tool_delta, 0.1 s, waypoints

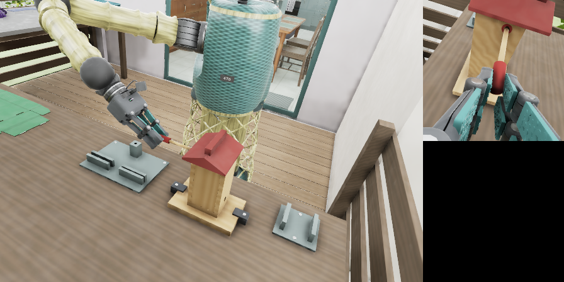R -100 423 609, 74 58 -34, -42 0 -91, 14. Camera 1413, 7 56 82, 99 -12 0

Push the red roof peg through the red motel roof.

R507500510500500500486
